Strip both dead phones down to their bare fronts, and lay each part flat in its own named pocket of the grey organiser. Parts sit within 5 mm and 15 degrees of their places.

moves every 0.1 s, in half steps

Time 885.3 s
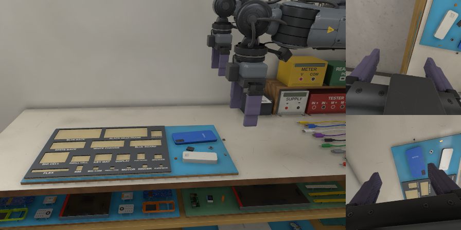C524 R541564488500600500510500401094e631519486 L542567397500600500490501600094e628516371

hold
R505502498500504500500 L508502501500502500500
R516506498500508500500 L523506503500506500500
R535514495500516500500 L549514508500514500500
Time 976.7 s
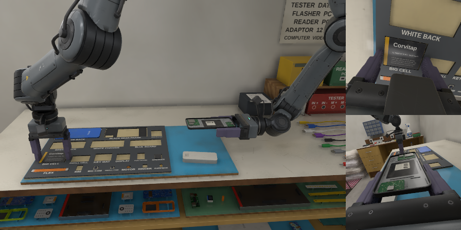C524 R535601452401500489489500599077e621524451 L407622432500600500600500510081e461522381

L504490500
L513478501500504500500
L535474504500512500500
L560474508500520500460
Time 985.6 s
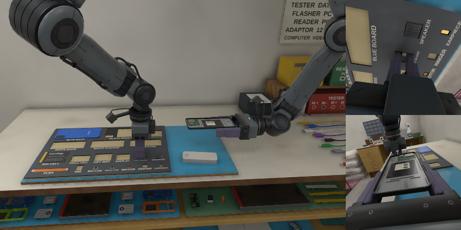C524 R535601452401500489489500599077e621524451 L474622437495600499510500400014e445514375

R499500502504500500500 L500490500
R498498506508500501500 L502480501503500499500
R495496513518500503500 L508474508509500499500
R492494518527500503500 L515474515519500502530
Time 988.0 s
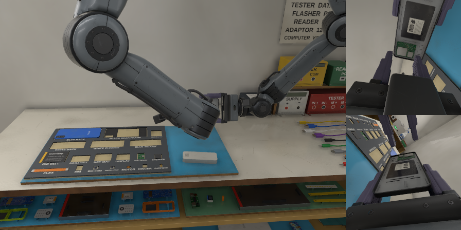C524 R525595476401500489496406534077e626522463 L508589463490527596502596473044e467522371

L498506521
L498504514
R500500500
L500502500
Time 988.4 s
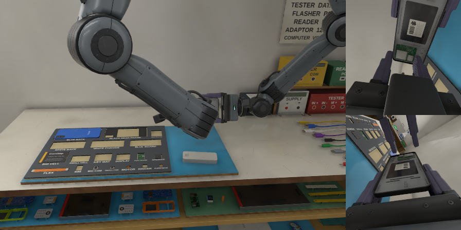C524 R525595476401500489496406534077e626522463 L508590467490526596503597474044e468522373

hold
hold
L498506510
L496512520
L498510521
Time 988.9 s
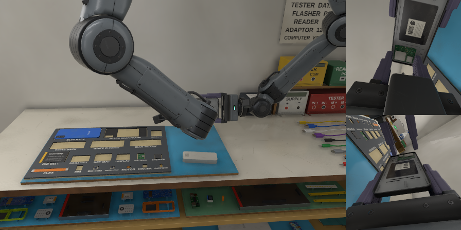C524 R525595476401500489496406534077e626522463 L508591469490526596502597474044e468523374

L499506513501498498500
L499498506e500502511
L499494502500500500500
L498494504
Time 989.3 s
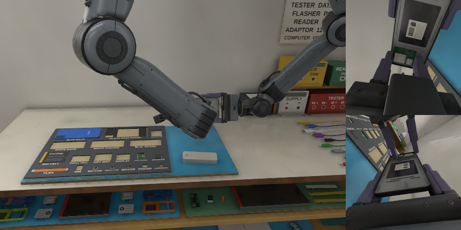C524 R525595476401500490496406534077e626522463 L508591471490526596503597475044e469523376

L499496502
L503496499
L502496496
L501498494
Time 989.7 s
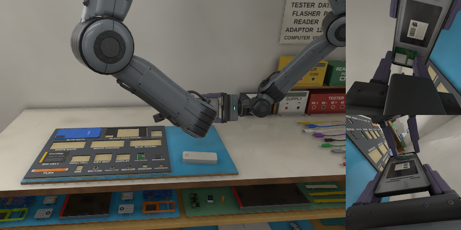C524 R525595476401500489497406534077e626522463 L508591471490526596503597474044e468523376

L501500494
L501508494
L500516496
L501516498
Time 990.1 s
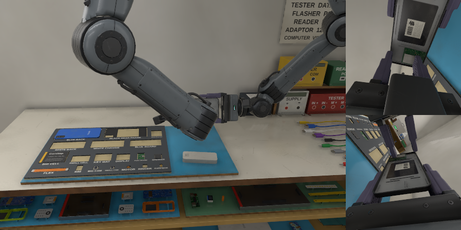C524 R525595476401500489496406534077e626522464 L508592469490526596503597475044e469523376

L499512502
L499508502
R500498500499500502500
R501498498
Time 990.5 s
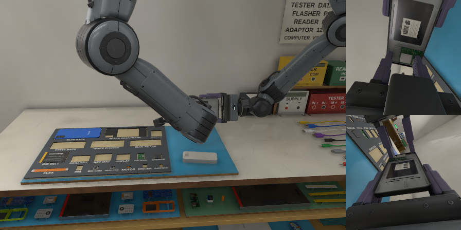C524 R525595476401501490496406534077e626522463 L508594469490525596503597475044e470524376

hold
L501500498500500500484
L509500493494500499500
L518500488487500499500
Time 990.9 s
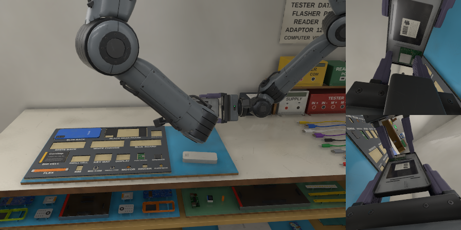C524 R525595476401500490496406534077e626522463 L509594469490527596503596473044e470524376

L523502488484502497500
L521502492484502497500
L512502497
L507502499496500498500
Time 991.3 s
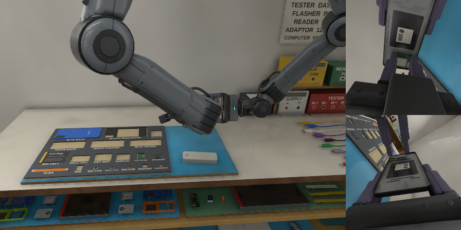C524 R525595476401500489496406534077e626522463 L513594467491537592504593463028e469523374

L502500501
hold
hold
hold
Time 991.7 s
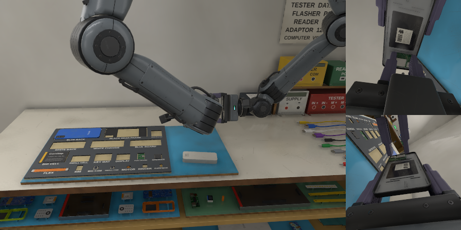C524 R525595476401500490496406534077e626522463 L513594467491538592505593463028e469523374

L500500504505502504500
L500502511507502505500
L501502513505500504500
L498504514
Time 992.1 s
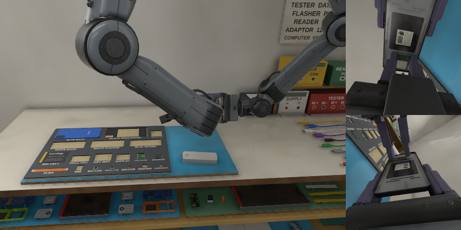C524 R525595476401500490496406534077e626522463 L513595469491534594502594466028e470524376

L498504510
L499502508
hold
hold
L500500500500500500491
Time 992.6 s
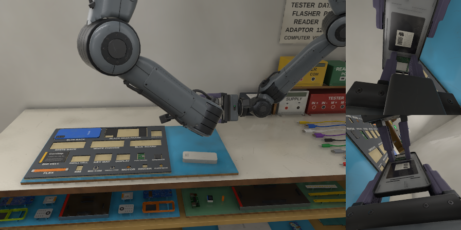C524 R525595476401500490496406534077e626522463 L513595470491534594502594466028e471524377

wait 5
L500500500500500500495
hold
hold
L501500498
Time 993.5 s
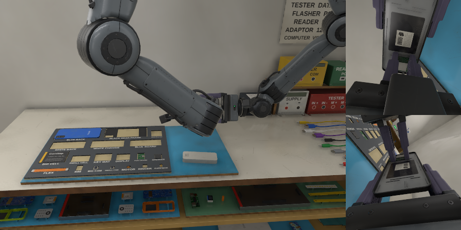C524 R525595476401500490496406534077e626522463 L513595470491534593502594466022e471524377

L501498492
L502494486
L499494482498500499500
L489496485492500499500
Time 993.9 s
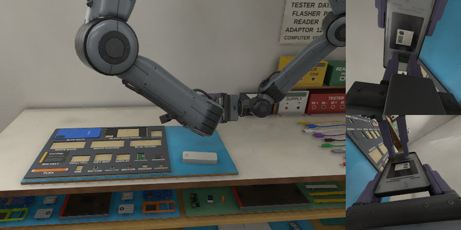C524 R525595476401500489496406534077e626522463 L513594468491535593502594465022e470523375

L479500489486500498500
R504500500496500500500 L462502492477500497500
R515500500487500499500 L451504492469500496500
R528502501477500497500 L451506497465500496500
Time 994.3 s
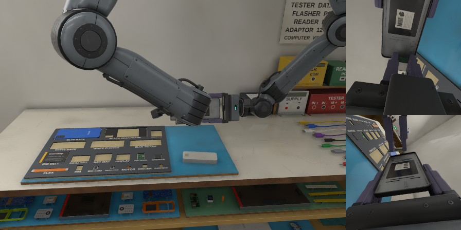C524 R527595476401500490496408538077e627522463 L505595465492550586504586450022e459519372

R538502499470500498500 L458512502465500496500e441478510
R546502500467500497500 L469520511465500496500
R546502500464500498500 L478528517462500497500
R541504496462500497500 L484532522462500497500
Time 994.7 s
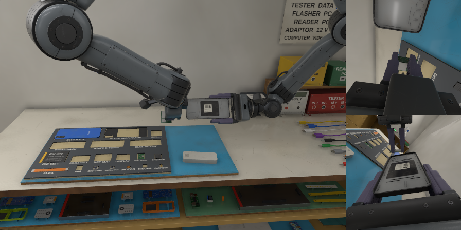C524 R536595476401500490494420560077e630520463 L498599467493572569506570428022e450516376

R531504487462500497500 L486532522463500495500
R515506476462500497500 L484534522463500495500
R501508468463500495500 L484534522463500495500
R490508463463500495500 L484530522463500495500
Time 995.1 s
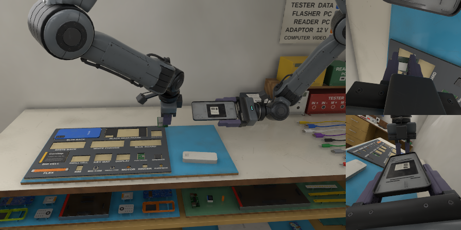C524 R540597471401500490492441580077e630521460 L494606472495588547508547412022e449517383

R490510461462500497500 L485530520462500497500
R490510461464500498500 L485532520462500497500
R489508460465498496500 L485530520463500495500
R489508460463498495500 L486528518465500496500
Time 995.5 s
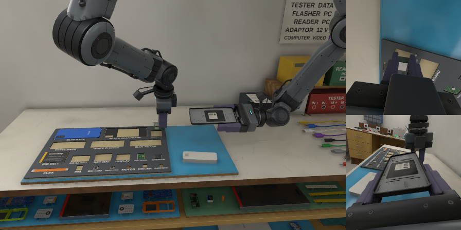C524 R537599462401500490490466593077e627522455 L491613477497598521510521403022e458522391

R490510461462500497500 L488528517467500497500
R490510461464500498500 L492526514473500497500
R491508466467500497500 L497522507481502498500
R492506473476500496500 L497516503
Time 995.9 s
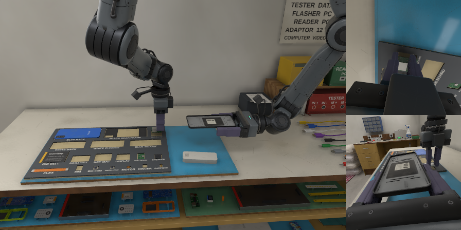C524 R535601454401499490490493599077e622524452 L489619480499600501510501400022e468525404

R494504482486500498500 L500512500498500499500
R498502490494500499500 L500506500
hold
hold
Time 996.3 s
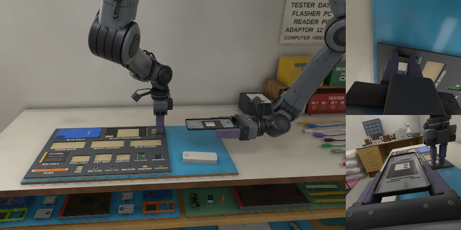C524 R534602452401500490490500599077e621524451 L489620480499600500510500400022e468525405

hold
L500504500
L501508503
L501508503
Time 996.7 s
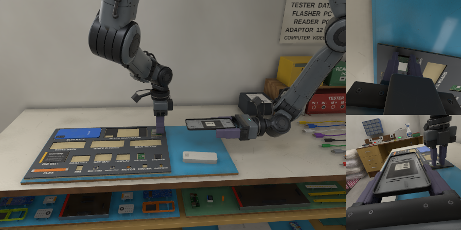C524 R534602452401500490490499599077e621524451 L489621480499600500510500400022e468525406

L500506500500500500510
L501504498500500500506
L500502500
hold
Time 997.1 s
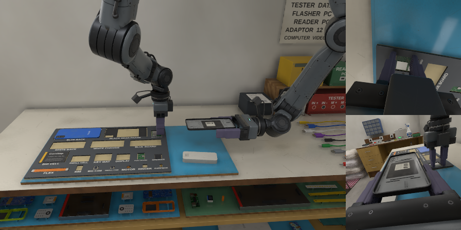C524 R534602452401500490490499599077e621524451 L489622480499600500510500400032e468525406

hold
hold
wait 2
L501486498
L507468494
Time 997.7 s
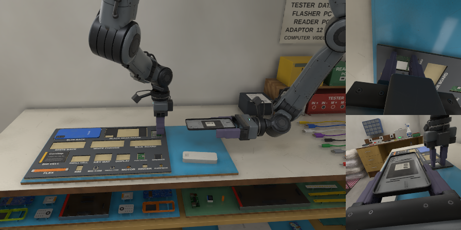C524 R534602452401500490490499599077e621524451 L489621480499600500510500400028e468525405

L517448486
L531432478498500499540
L542420472498500499540
L549414467500500500540
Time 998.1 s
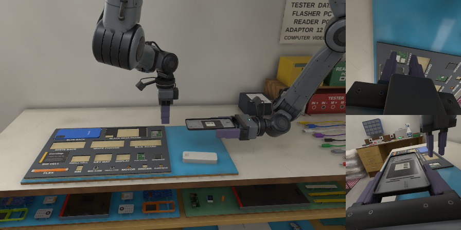C524 R534602452401500490490499599077e621524451 L495606476500600500509500400028e473526397

R500500500498500499500 L557426457500500500540
L569446451498500499540
R500498500 L581470443497500501540
L589486440500500500532
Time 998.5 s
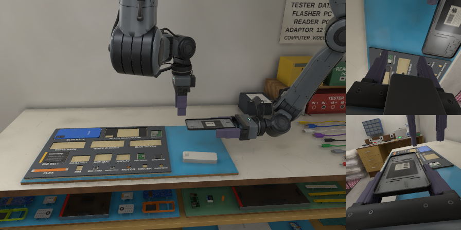C524 R534602452401500490490500599077e621524451 L507594467500600500510500400061e483527386

R500500500 L588494437
L584498440
L564498456498500499500
L540498473
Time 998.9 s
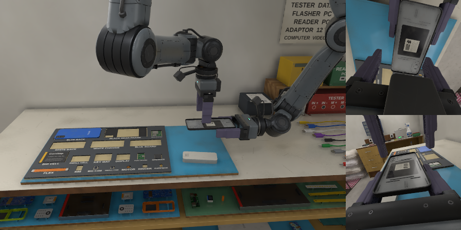C524 R534602452401500490490500599077e621524451 L527593453499600500510500400086e479526382

L518500488
hold
hold
L501512498
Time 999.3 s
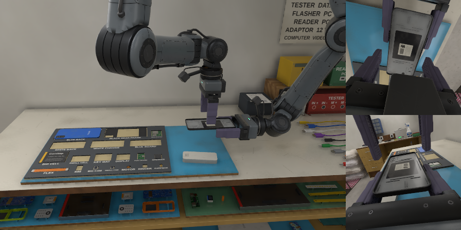C524 R534602452401500490490500599077e621524451 L529593451500600500510500400086e479526382

L500524496501500498500
L497522497
L499516497
L501512498
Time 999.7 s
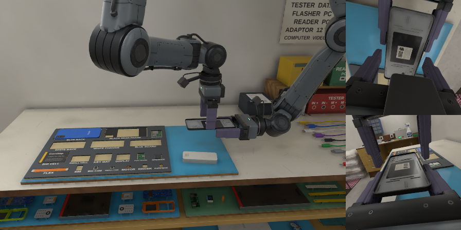C524 R534602452401500490490500599077e621524451 L529598451500600500510500400086e475526385

L502508501
hold
hold
L500500500500500500483
hold
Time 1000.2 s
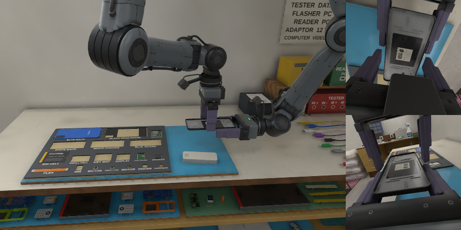C524 R534602452401500490490500599077e621524451 L529599451500600500510500400086e474526385

hold
hold
hold
hold
L500500500500500500493
L500500500500500500504
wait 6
R500500500500500500510
hold
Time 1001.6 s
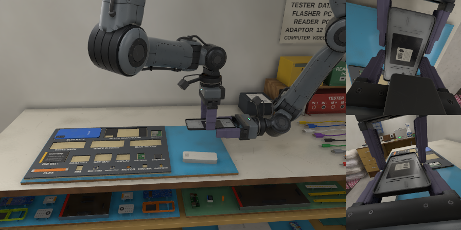C524 R534602452401500490490500599077e621524451 L529599451500600500510500400073e474526385

hold
hold
hold
hold
R508500501
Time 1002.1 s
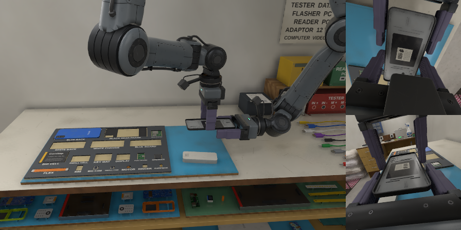C524 R534602452401500490490500599087e621524451 L529599451500600500510500400073e474526385

R525500502
R550500506
R575500508
R577502509
